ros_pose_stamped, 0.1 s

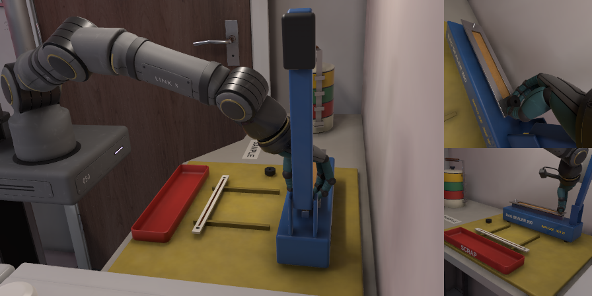R 658 -136 114, -1 0 -100, 91 42 -1, 20, tips 12 23 104, 18 56 105, 3 55 104. Base. Camera 716 -824 491, -26 89 -39, 97 25 -7
pose: {position: {x: 0.6576, y: -0.1355, z: 0.1137}, orientation: {x: -0.540, y: -0.842, z: 0.004, w: 0.005}}
gripper: {position: 0.0204}
thumb: {thumb_x: 0.0122, thumb_y: 0.0226, thumb_z: 0.1042}
index: {index_x: 0.0180, index_y: 0.0563, index_z: 0.1046}
middle: {middle_x: 0.0032, middle_y: 0.0548, middle_z: 0.1044}
base: {forward: 0.0000, left: 0.0000, turn_left: 0.000}

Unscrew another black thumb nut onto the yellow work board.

pose: {position: {x: 0.6576, y: -0.1345, z: 0.1129}, orientation: {x: -0.732, y: -0.681, z: 0.003, w: 0.003}}
gripper: {position: 0.0206}
thumb: {thumb_x: 0.0115, thumb_y: 0.0231, thumb_z: 0.1032}
index: {index_x: 0.0184, index_y: 0.0576, index_z: 0.1045}
middle: {middle_x: 0.0032, middle_y: 0.0564, middle_z: 0.1039}
base: {forward: 0.0000, left: 0.0001, turn_left: 0.000}
